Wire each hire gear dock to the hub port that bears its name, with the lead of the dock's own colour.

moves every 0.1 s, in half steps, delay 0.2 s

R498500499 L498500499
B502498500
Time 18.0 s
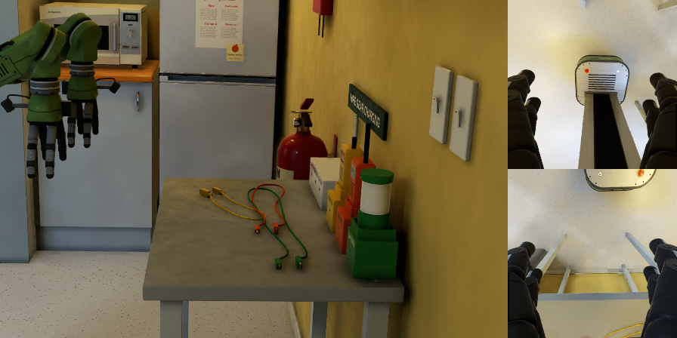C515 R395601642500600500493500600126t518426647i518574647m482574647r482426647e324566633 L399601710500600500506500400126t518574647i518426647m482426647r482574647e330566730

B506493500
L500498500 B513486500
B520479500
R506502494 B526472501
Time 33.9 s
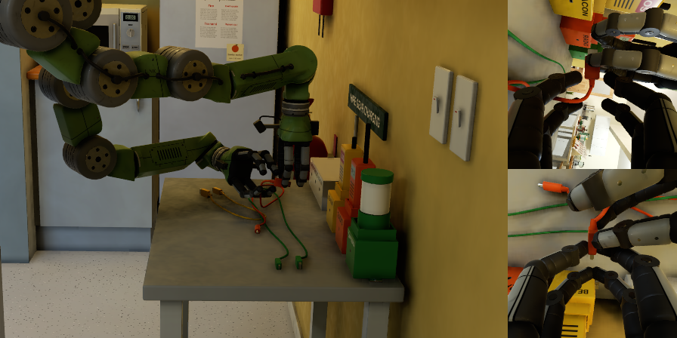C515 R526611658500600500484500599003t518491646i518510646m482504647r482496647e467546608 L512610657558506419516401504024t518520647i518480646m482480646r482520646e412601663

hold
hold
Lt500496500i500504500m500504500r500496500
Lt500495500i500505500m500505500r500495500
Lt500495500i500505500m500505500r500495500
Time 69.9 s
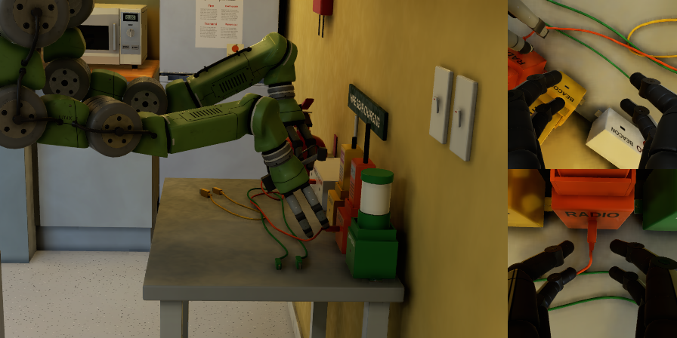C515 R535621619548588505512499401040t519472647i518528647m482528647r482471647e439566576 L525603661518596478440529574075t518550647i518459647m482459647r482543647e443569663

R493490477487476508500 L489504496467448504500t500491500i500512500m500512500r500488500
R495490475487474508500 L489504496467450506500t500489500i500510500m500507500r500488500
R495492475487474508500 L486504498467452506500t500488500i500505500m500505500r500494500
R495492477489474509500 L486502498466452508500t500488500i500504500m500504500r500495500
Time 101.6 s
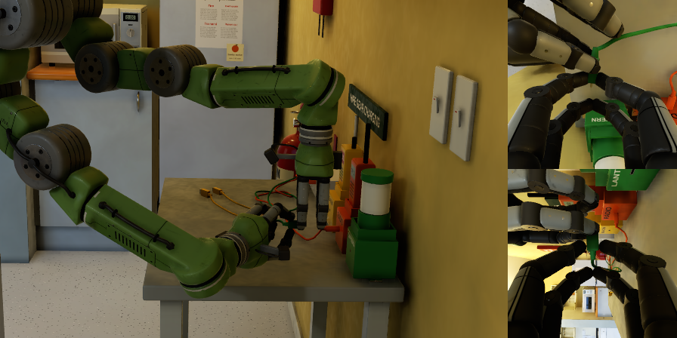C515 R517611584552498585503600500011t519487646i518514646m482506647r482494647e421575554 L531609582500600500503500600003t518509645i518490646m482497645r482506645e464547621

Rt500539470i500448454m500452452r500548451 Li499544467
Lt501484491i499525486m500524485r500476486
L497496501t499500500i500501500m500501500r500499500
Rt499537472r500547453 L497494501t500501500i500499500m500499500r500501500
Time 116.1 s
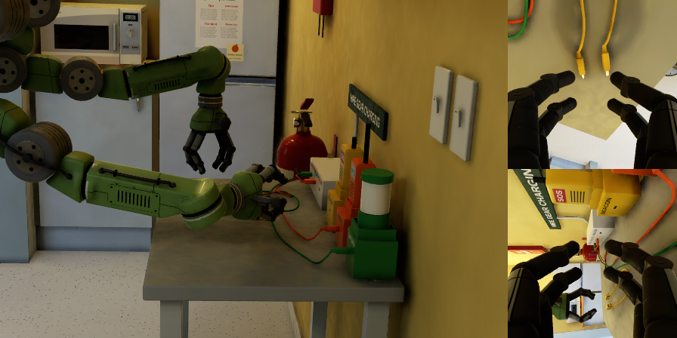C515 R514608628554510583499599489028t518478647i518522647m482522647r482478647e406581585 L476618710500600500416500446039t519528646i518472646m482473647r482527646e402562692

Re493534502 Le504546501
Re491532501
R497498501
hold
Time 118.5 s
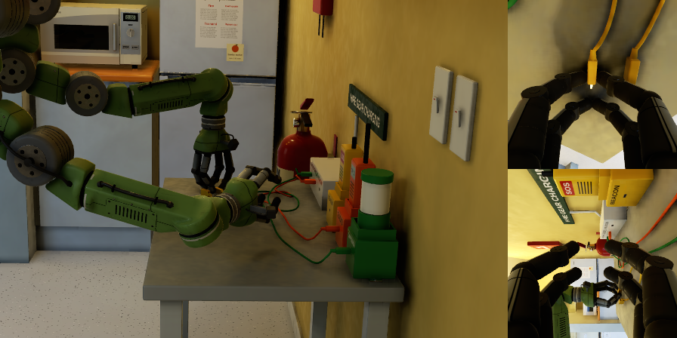C515 R512608628552500585500600500028t518478647i518522647m482522647r482478647e407582585 L479631714500600500424500435006t519510646i518488646m482494646r482506646e404572693

Li500543468m500541466
hold
hold
R499500502 L498492499
R502500507 L498484499500502500500
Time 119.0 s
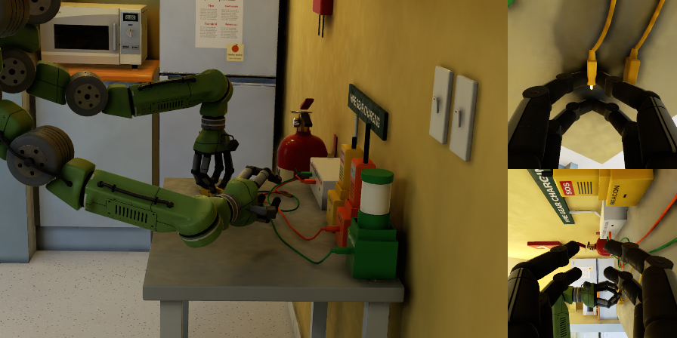C515 R512608628552500585500600500028t518478647i518522647m482522647r482478647e407582584 L479632714500600500424500435003t519508645i518489645m482496645r482505645e404572693

R504500514 L502472494500508500500
R502500520 L507462485500520500500
R500502525 L517456467500540500500
R500502527 L524454451500560500500
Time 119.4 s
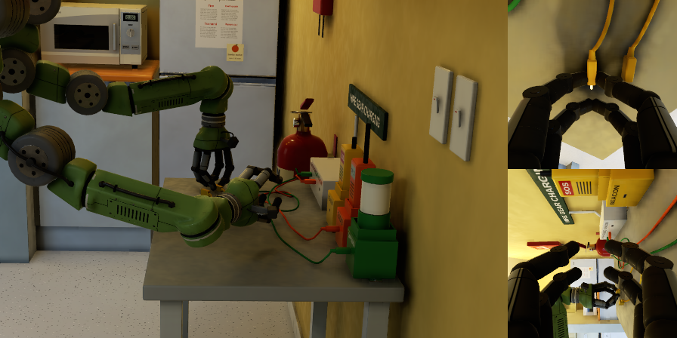C515 R513608630552500585500600500028t518478647i518522647m482522647r482478647e408582585 L479628713500600500422500438003t519508645i518489645m482496645r482505645e405570693

R497502529 L533458435500580500500
R493504529499502502500 L539464424500596500500
R487504529e492500506 L541468416500604500500e545498478
R480504529 L541470416500606500500
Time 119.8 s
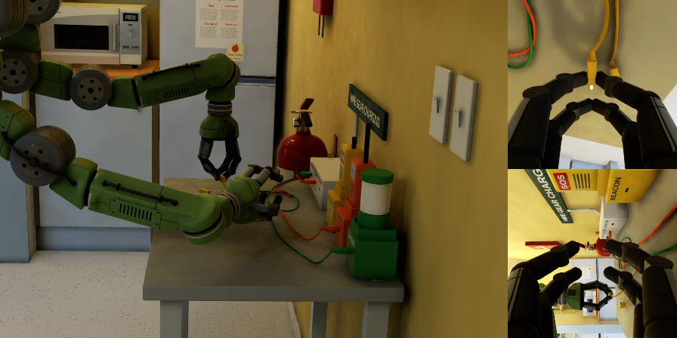C515 R513609635552500585500600500028t518478647i518522647m482522647r482478647e408583586 L484620704500600501404500472003t519508645i518489645m482496645r482505645e408567691

R474502528 L543472417497606501500
R466502527 L543474417497606501500
R445504529 L543478417498604499500
R422504528 L540482418501604498500
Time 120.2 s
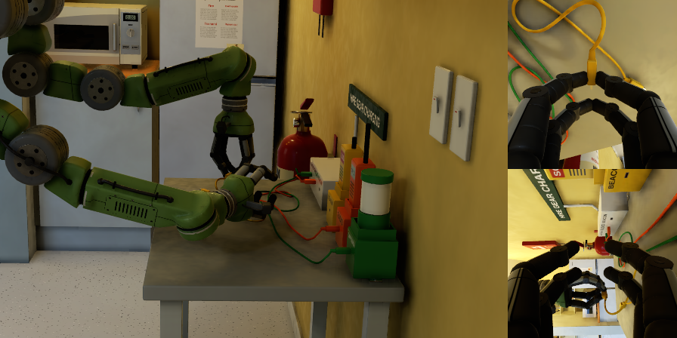C515 R510610641553500585499600500028t518478647i518522647m482522647r482478647e404583588 L493614687500600501411500545003t519508645i518489645m482496645r482505645e418566686

R413502531 L537484424500598500500
R418500535 L532486431498590499500
R442500536 L528488446498570499500
R468500536 L520492462499550497500
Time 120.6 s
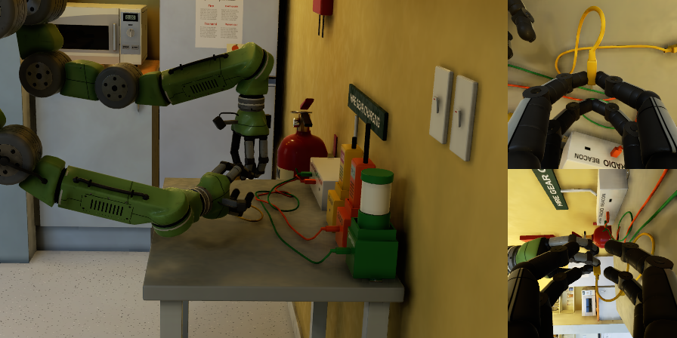C515 R496611647553501585499600500028t518478647i518522647m482522647r482478647e390583588 L503611671499600501464499593003t519508645i518489645m482496645r482505645e428564680

R492498531 L510496480499526497500
R504500522 L502500492498510499500
R505498512
R499500504 L497498501500500500500
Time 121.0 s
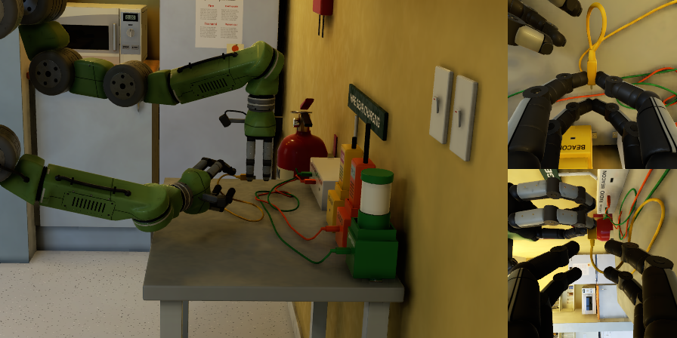C515 R488611655553500585499600500028t518478647i518522647m482522647r482478647e385583587 L507609662500600500502500600003t519508645i518489645m482496645r482505645e433562676

hold
hold
R501498504t500503500i500497500m500497500r500503500
R506498508t500508498i500489497m500489497r500511497
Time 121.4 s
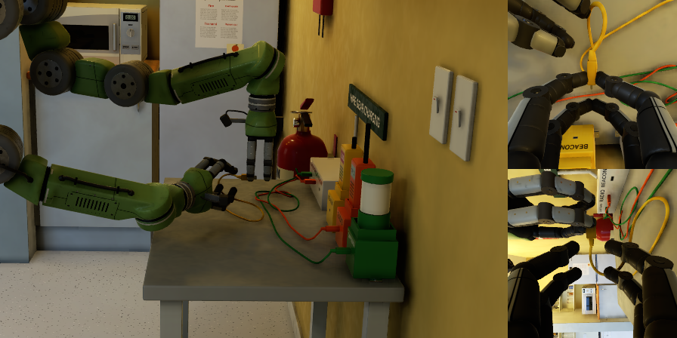C515 R489611656553500585499600500028t518478647i518522647m482522647r482478647e385583587 L507609662500600500503500600003t519508645i518489645m482496645r482505645e433562676

R510498516502502501500t500502500i500498500m500498500r500502500
R510498522
R512498527503502499500i500503501
R515498526
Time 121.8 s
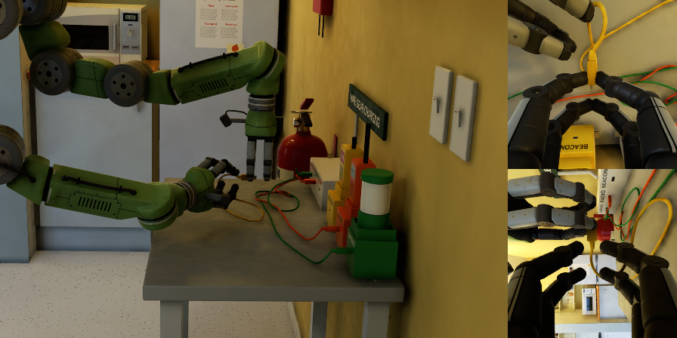C515 R490611657553500585499600501017t518483646i518516645m482515645r482485645e387583588 L507609662500600500503500600003t519508645i518489645m482496645r482505645e433562676

R512498521
R506498514
R502498507
hold
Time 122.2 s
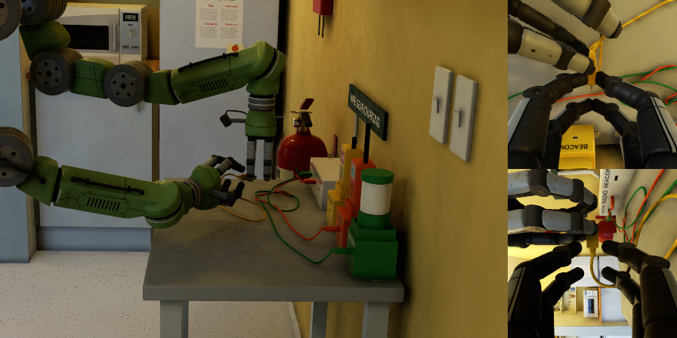C515 R493611662554499584500600502022t518481647i518519646m482519647r482481647e390584589 L507609662500600500503500600003t519508645i518489645m482496645r482505645e433562676

R498500499
hold
Rt500503500i500498500m500497500r500503500
Rt500505500i500496500m500495500r500505500
R497498501499500502500t500505500i500496500r500505500
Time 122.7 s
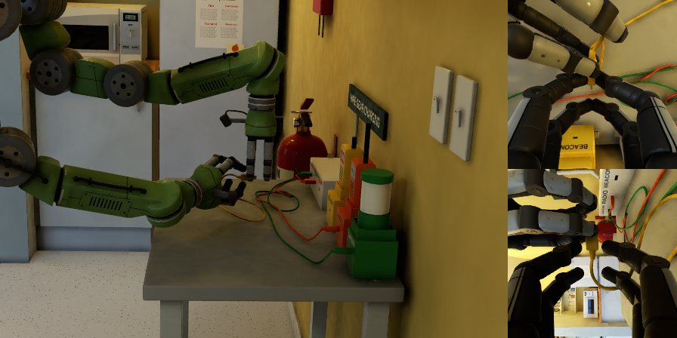C515 R494611663554499584500600502022t518481647i518519646m482519647r482481647e391584589 L507609662500600500503500600003t519508645i518489645m482496645r482505645e433562676

Rt500505500i500496500m500495500r500505500
R498498499500500500500t500505500i500495500m500495500r500505500
Rt501500500m500495500r500505500
Ri500501500m500495500r500505500
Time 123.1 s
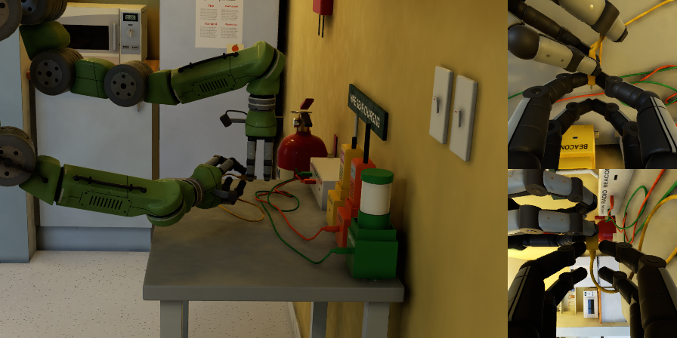C515 R494611663554499584499600501012t518487647i518515647m482513647r482487647e391584589 L507609662500600500503500600003t519508645i518489645m482496645r482505645e433562676

Rt500500499i500501499m500495500r500505500
Rm500495500r500505500
Rm500495500r500506500
Rm500494500r500506500
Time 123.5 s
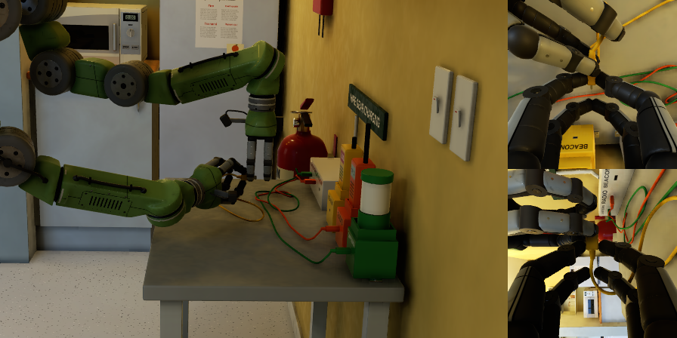C515 R494611663554499584499600502013t519486647i518515647m482508647r482492647e391584589 L507609662500600500503500600003t519508645i518489645m482496645r482505645e433562676

Rm500493499r500507499
Rt500509497i500488496m500485493r500515493
Rt500525487i500465481m500464474r500537474
Rt500537474i500451461m500450451r500550450
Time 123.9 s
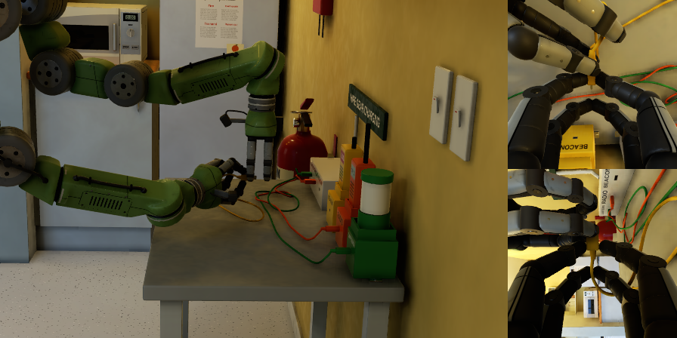C515 R494611663554499584499600502013t518487646i518515646m482506649r482494649e391584589 L507609662500600500503500600003t519508645i518489645m482496645r482505645e433562676

Rt500539470i500448454m500448445r500553443
Ri500449455m500449446r500552445
hold
Rm500449447
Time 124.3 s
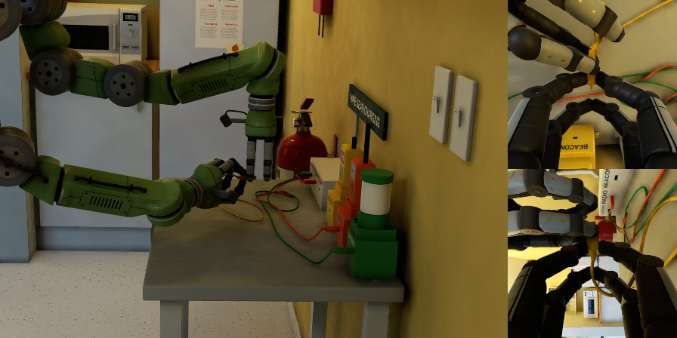C515 R494611663554499584499600502007t518490645i518513645m482504647r482496647e391584589 L507609662500600500503500600003t519508645i518489645m482496645r482505645e433562676

Rt500537472
Lt499476486i501535478m500533477r500467477
Lt500492496i500513495m500513494r500488494
L497496501t500501500i500500501m500500501r500500501
Lt500501500i500499500m500499500r500501500
L497496501t500501499i500499499m500499499r500501499
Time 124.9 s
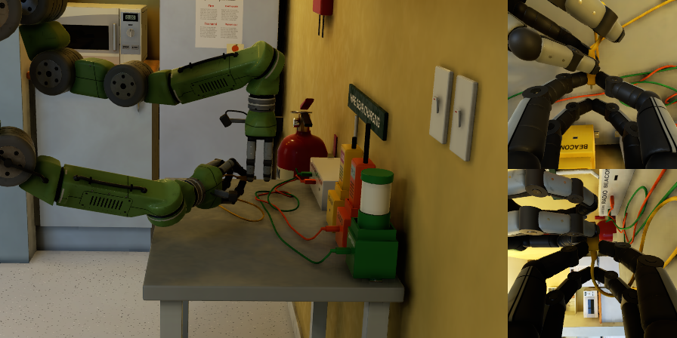C515 R494611663554499584499600502007t518490645i518513645m482504647r482496647e391584589 L507609662500600500502500600005t519509645i518488646m482495646r482506645e433562676

L500494500t500502500i500499499m500499499r500501499
L502490501t500506500i500495499m500493500r500507500
Re502498501 L504480499t500509501i500491500m500488501r500510501e511494497
L506470500t500507501r500510501
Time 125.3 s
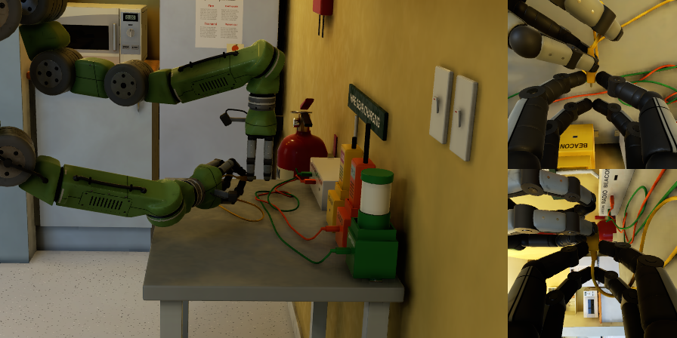C515 R494611663554499584499600502007t518490645i518513645m482504647r482496647e391584589 L508608662500600500503500600012t519513645i518485646m482492645r482509645e433561676

L508468501i500497501m500493501r500507501
L504476499i500501500m500496500
R497498501 L500486500i500502500
hold
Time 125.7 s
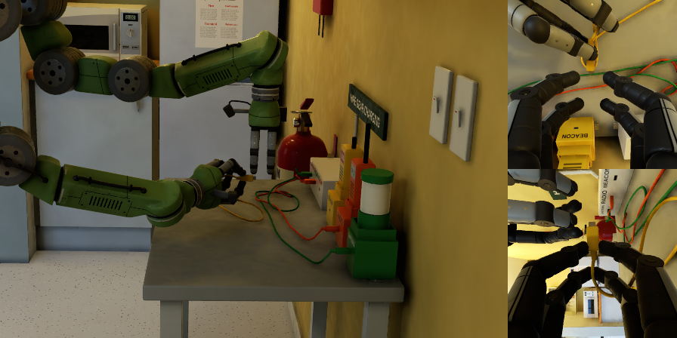C515 R494611663554499584499600502007t518491645i518513645m482504647r482496647e391584589 L509603662500600500503500600025t519519646i518478646m482482647r482519646e435559676

hold
hold
R500498500498502499500 L501496511
R503500499494502498500 L503492524
R508500494484506497500 L505490544
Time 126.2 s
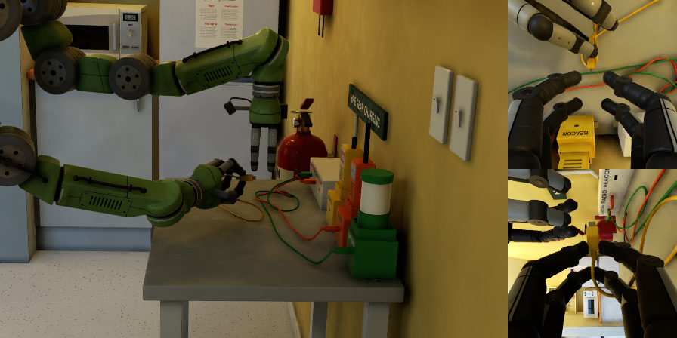C515 R494611663554499584499600501007t518491645i518513645m482504647r482496647e391584589 L510602662500600500503500600024t519519646i518480646m482480646r482519647e436558676

R518502491471510497500 L504488562
R527506488455512496500 L500488580
R535508484444514497500 L495490589
R541508484436514497500e520446509 L490496585
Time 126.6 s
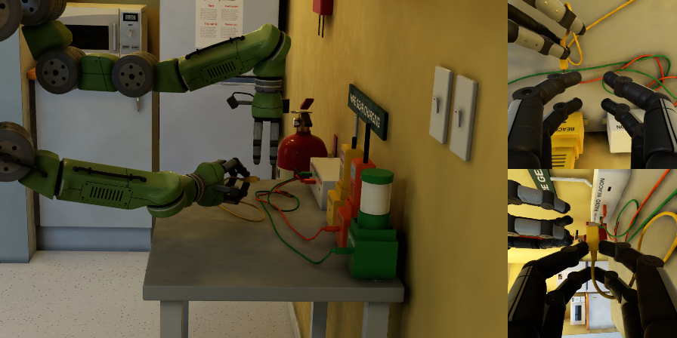C515 R498612661559514580501598482007t518491645i518513645m482504647r482496647e390580589 L511600674500600500503500600024t519519646i518480646m482480646r482519647e436557681

R543510484434512498500e515466507 L487500574e492512531
R545512483431508499500e517488507 L487502555e493510523
R548518482428504502500 L488504538
R554516483427502504500e570456537 L493498521
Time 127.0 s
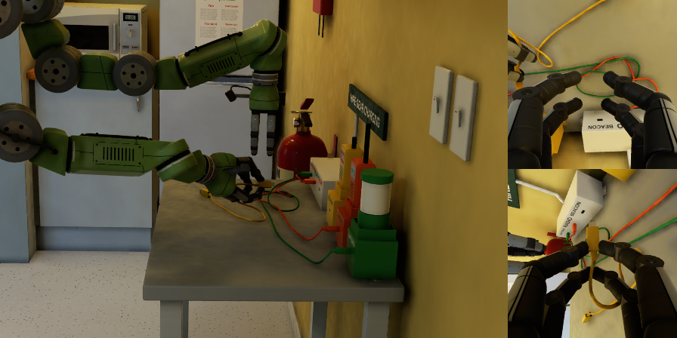C515 R505615658565541564501584446007t518491645i518513645m482504647r482496647e394573590 L509600689500600500503500600024t519519646i518480646m482480646r482519647e435558686

R554522483428500509500e580460544
R553524485429498511500e588468553
R553528485430496516500e596470560
R554520490436494516500 L498498499
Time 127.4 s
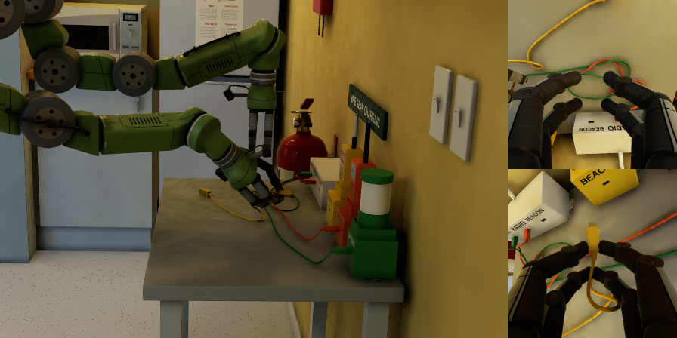C515 R517620655563569536499548412007t518491645i518513645m482504647r482496647e406568597 L508600692500600500503500600024t519519646i518480646m482480646r482519647e434558689

R549520492446494517500
R542514494462496513500 L496498499
R532506498476496509500
R520500498486498504500
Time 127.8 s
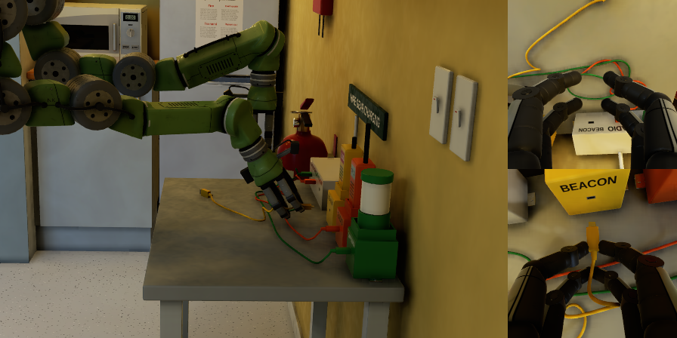C515 R529626652553585504500505400007t518491645i518513645m482504647r482496647e428560612 L508600693500600500503500600024t519519646i518480646m482480646r482519647e434559689

R511498499
R503498499500500500500
R501498498
hold
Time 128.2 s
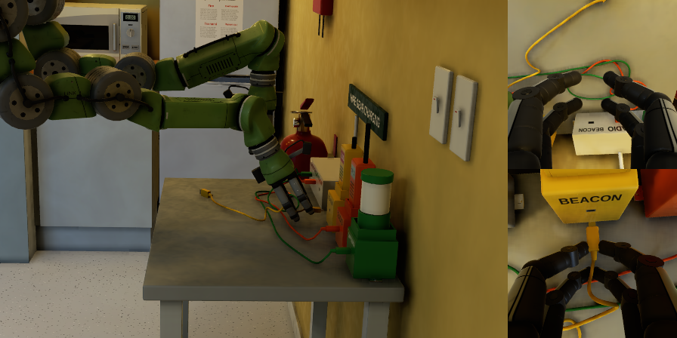C515 R532627652551586499501499400007t518491645i518513645m482504647r482496647e433558614 L508600692500600500503500600024t519519646i518480646m482480646r482519647e433559689

hold
hold
R500498500
R503496499e508504502
R507496498500498500500
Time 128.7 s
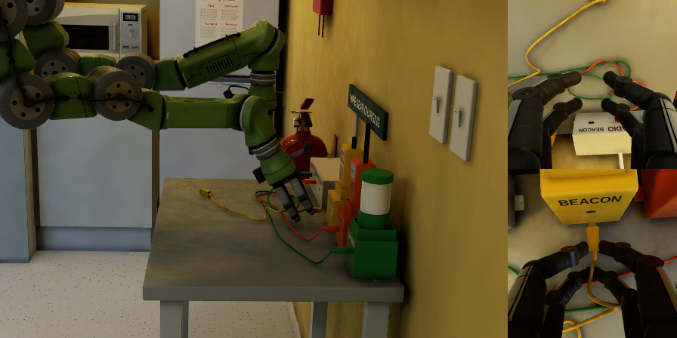C515 R532627652551586500501499400007t518491645i518513645m482504647r482496647e434557614 L508600692500600500503500600024t519519646i518480646m482480646r482519647e433559689

R511496499
R513498500
R511500499
R509498499
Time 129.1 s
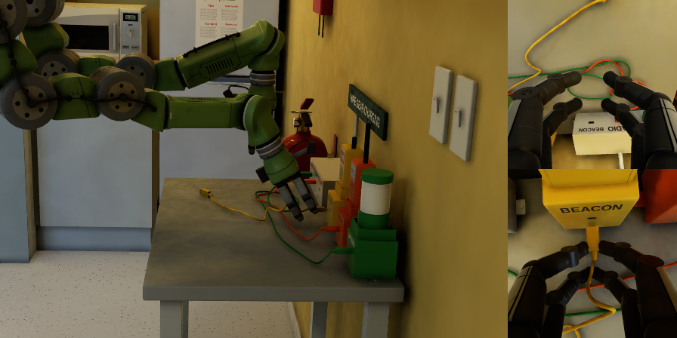C515 R535626652551586500502499400007t518491645i518513645m482504647r482496647e436557615 L508600692500600500503500600024t519519646i518480646m482480646r482519647e434559689

R506496500
hold
R503498499
hold
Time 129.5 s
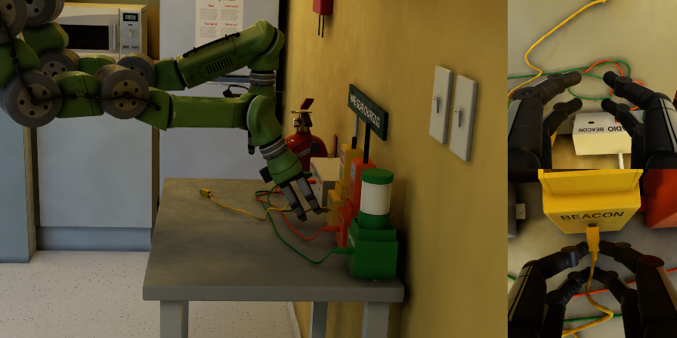C515 R536626652551586500502499400007t518491645i518513645m482504647r482496647e437557616 L508600692500600500503500600024t519519646i518480646m482480646r482519647e434559689

hold
R506498500
R509496499e512502502
R513496498
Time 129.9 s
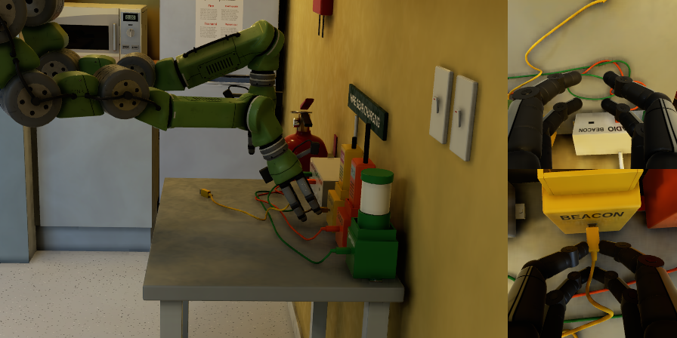C515 R536627652551586500502499400007t518491645i518513645m482504647r482496647e437557616 L508600692500600500503500600024t519519646i518480646m482480646r482519647e434559689

R519496500
R519496500
R517494499
hold
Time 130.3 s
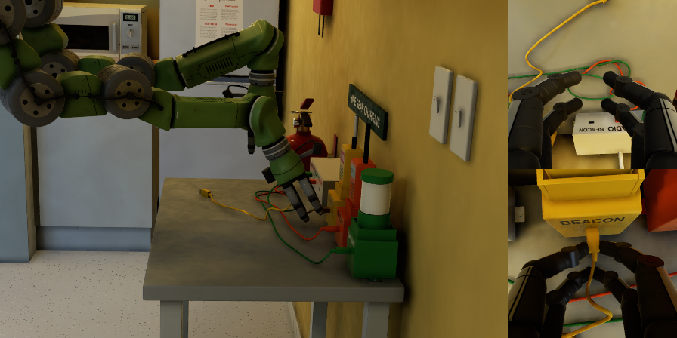C515 R537627652551586500502499400006t517491644i518513645m482504647r482496647e439557616 L507600692500600500503500600024t519519646i518480646m482480646r482519647e434559689

hold
hold
R511496499
R504496499
R498496499500500500500
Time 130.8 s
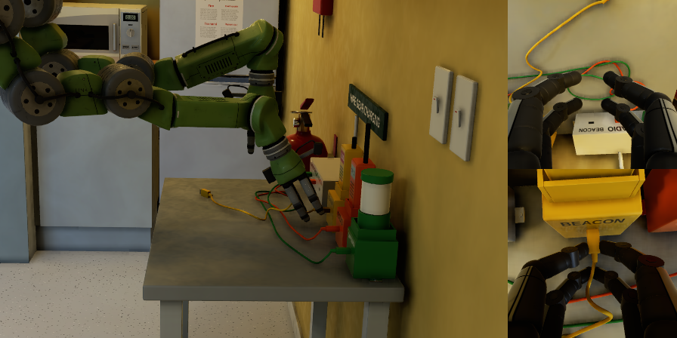C515 R537627652551586500502499400006t517491644i518513645m482504647r482496647e439557616 L507600692500600500503500600024t519519646i518480646m482480646r482519647e434559689

R494498498
hold
hold
hold
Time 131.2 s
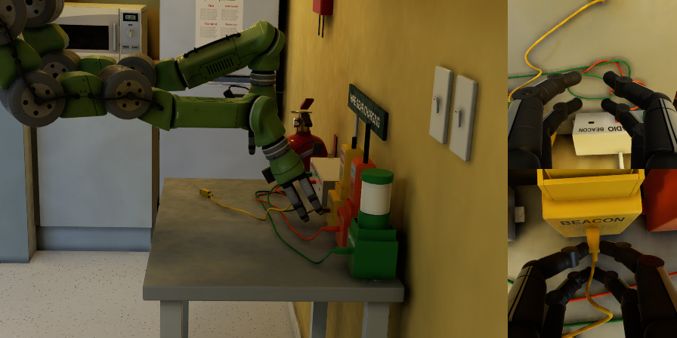C515 R537627652551586500502499400006t517491644i518513645m482504647r482496647e438557616 L508600692500600500503500600024t519519646i518480646m482480646r482519647e434559689

Rt501521489i500468483m500468479r500533478 L496498501499494497500t499503500i500498500m500498500r500503500
R498498499t499500500i500499500m500499500r500501500e504504501 L496498505495486496500
Rt500499500i500501500m500501500r500499500e504512501 L497500510491474495500r500502500e500500506
Rt500499500r500499500 L496502513487464494500e487504515
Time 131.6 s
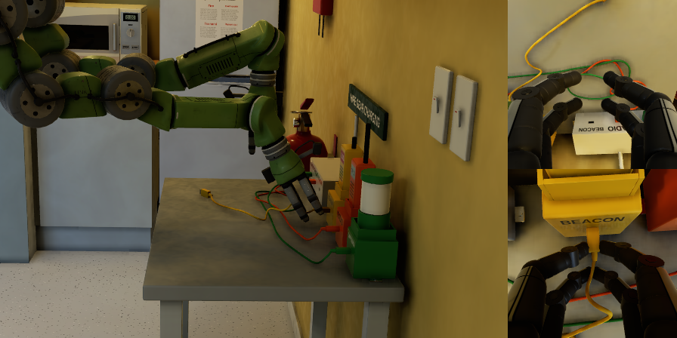C515 R537627652551586500502499400007t517491644i518514646m482504647r482496647e438557616 L508600693500600500501500600025t519520646i518479646m482480646r482520647e433559689

Rt500499499i500500499m500501499r500499499 L496502518483454493500e483510520
R496498499t500498499i500501499m500501499r500499499 L496502520480448491500
R494496498t501490500i500508500m500511499r500490499 L496504520477446493500
R492490499t501483501i500516500m500519499r500481499 L494502519475446492500
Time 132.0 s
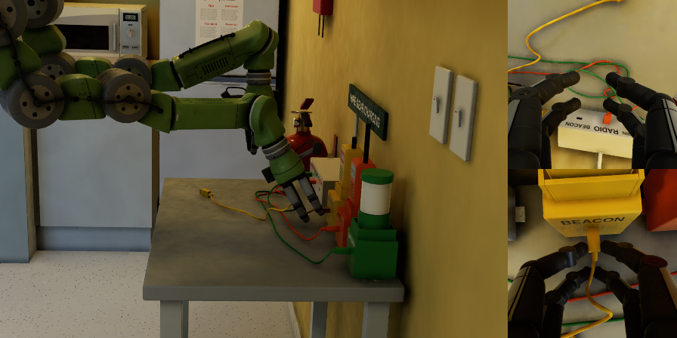C515 R537627652551586500502499400013t517488645i518516646m482507647r482493648e438559616 L508601696507599490473511596029t518522646i518478646m482478646r482522647e429561693

R485480500498498499500t501485502i500514501m500518500r500481500 L494502519474446496500
R479472502496492501500t500493501i500507500 L494502519473446498500
R472468508489478503500t500500501i500499500r500495500 L496502520471446499500
R466468514479462506500i500497500 L496504520470448501500
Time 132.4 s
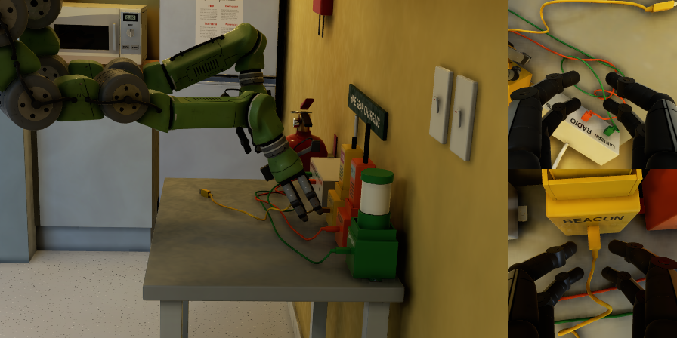C515 R536625652551586500502498400040t518473646i518529646m482522646r482478647e436559615 L507601699516596479443526578029t518522646i518478646m482478646r482522647e425563696

R461474523466442508500t500501500 L496502520470450503500
R459482529457424510500 L496504520467450504500
R458488535455412511500 L496504520466450508500
R458490535453406510500 L494504519463452509500
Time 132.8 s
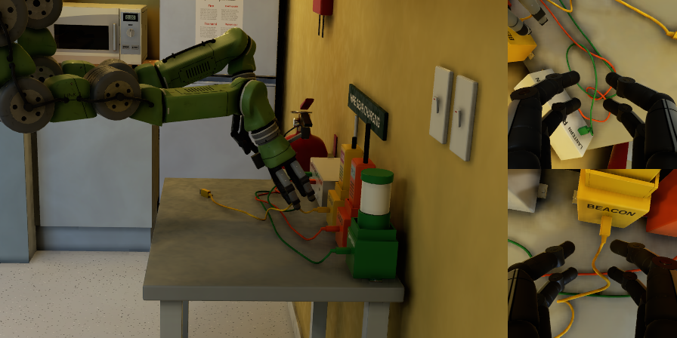C515 R528619656548588500535481408039t518473646i518528646m482527647r482473647e432557616 L507602703527590465417540540029t518522646i518478646m482478646r482522647e419565701

R457492537455402511500 L494504519463454509500
R458492535457402511500 L496504518463454509500
R459492537457402511500 L496504518463454511500
R459494535458400512500 L496504518462456515500
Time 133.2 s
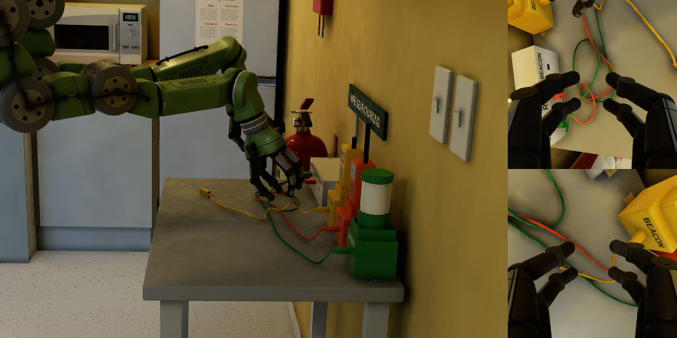C515 R519617664541591500584462460039t518473646i518528646m482527647r482473647e430555619 L507603708535581454408539498029t518522646i518478646m482478646r482522647e415565704

R459494537460400513500 L496504520459460516500
R458494535463398511500 L496504518459460516500
R457494537467398511500 L495504517459462516500
R457494537467398511500 L495504517457462518500
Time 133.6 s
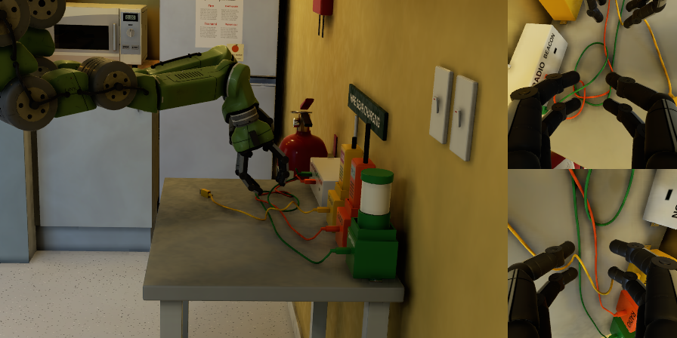C515 R511616672534594499588468535039t518473646i518528646m482527647r482473647e429554623 L507604712543571444411523461029t518522646i518478646m482478646r482522647e413565707

R458496535469396511500 L495504517456466520500
R458498535471396512500 L496504518454468521500
R459498537473396512500 L498504518453470523500
R459500537474394511500 L496504520452470525500
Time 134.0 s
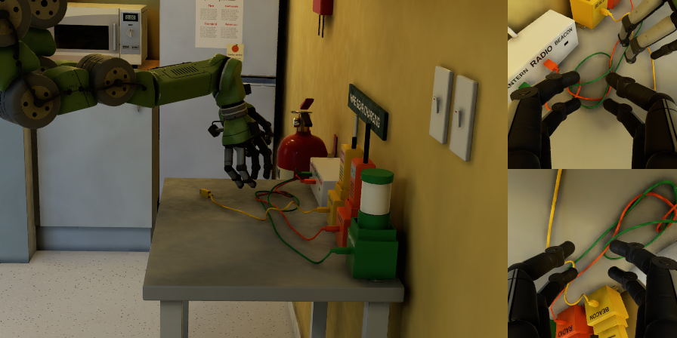C515 R502615680527596500541488591039t518473646i518528646m482527647r482473647e428553627 L506605715550558436423495436029t518522646i518478646m482478646r482522647e412565711

R459498537476394511500 L496502518454472525500
R458498535480394510500 L495504517452474525500
R458498535482394511500 L496504518452478525500
R458500535484394512500 L496504518452480527500
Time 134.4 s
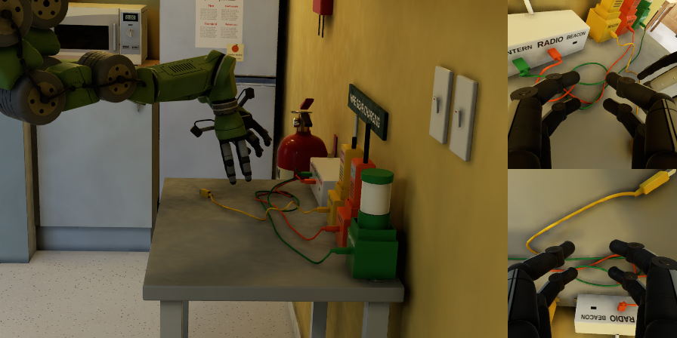C515 R493616688519598500468507594039t518473646i518528646m482527647r482473647e428552632 L506605719555544429442460430029t518522646i518478646m482478646r482522647e413564715

R457502537484392512500 L496504518451480529500
R458502535486392510500 L496506518449482528500
R457502537491392510500 L497504516449486528500
R458502535493394510500 L497504516449488528500
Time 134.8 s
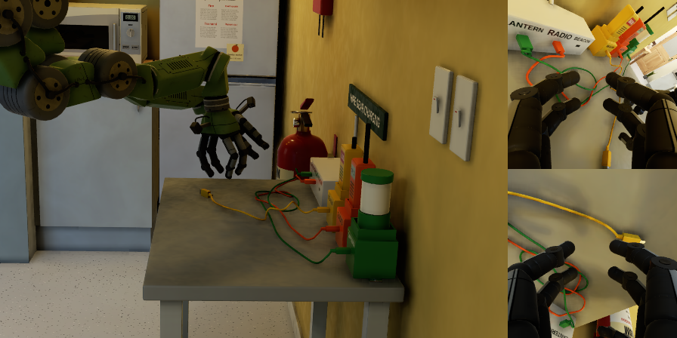C515 R485616695511599499411511544039t518473646i518528646m482527647r482473647e427551637 L506606724559528425463427443029t518522646i518478646m482478646r482522647e416563722

R458504535494396511500 L495504515451490531500
R463506532495400509500 L495504515451492531500
R469510526498418508500 L497502516454496527500
R473512519500436506500 L496502511461496523500
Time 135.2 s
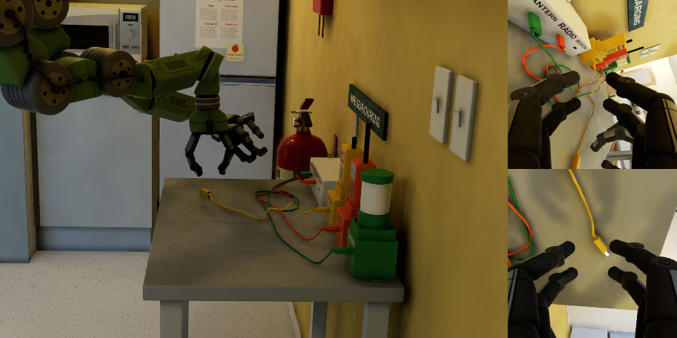C515 R476617703504600500404504471039t518473646i518528646m482527647r482473647e426551642 L506607727561512422484405472029t518522646i518478646m482478646r482522647e419565727

R484510512501460504500 L498500508472498516500
R491508503499480502500 L497500501482498511500
L498498499
hold
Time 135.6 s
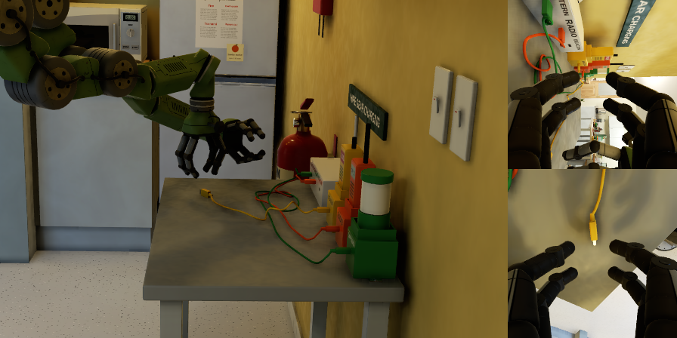C515 R472620707500600500423500437039t518473646i518528646m482527647r482473647e426552644 L506608730562502421498400496029t518522646i518478646m482478646r482522647e421566731

hold
L497496497
hold
hold
Re501522503 Le487544488
